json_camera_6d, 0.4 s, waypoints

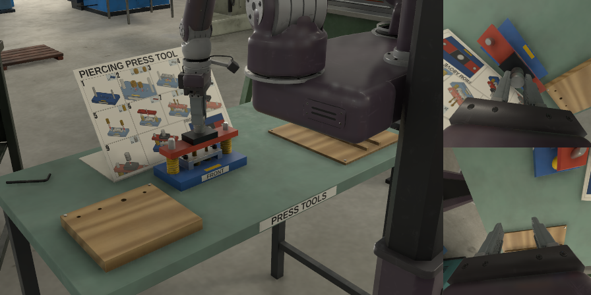R 178 -96 1316, 1 91 41, -65 -31 70, 60. L -57 -76 1297, 1 91 42, -18 41 -89, 29. Base. Camera 594, -2 -91 -42
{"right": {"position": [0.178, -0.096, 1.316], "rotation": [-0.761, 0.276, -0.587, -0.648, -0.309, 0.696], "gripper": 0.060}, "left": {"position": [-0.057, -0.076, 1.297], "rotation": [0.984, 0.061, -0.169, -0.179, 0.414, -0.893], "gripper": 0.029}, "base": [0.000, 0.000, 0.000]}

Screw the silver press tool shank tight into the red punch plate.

{"right": {"position": [0.179, -0.097, 1.315], "rotation": [-0.761, 0.274, -0.588, -0.648, -0.314, 0.693], "gripper": 0.060}, "left": {"position": [-0.057, -0.077, 1.296], "rotation": [0.487, 0.359, -0.796, -0.873, 0.218, -0.436], "gripper": 0.000}, "base": [0.000, 0.000, 0.000]}
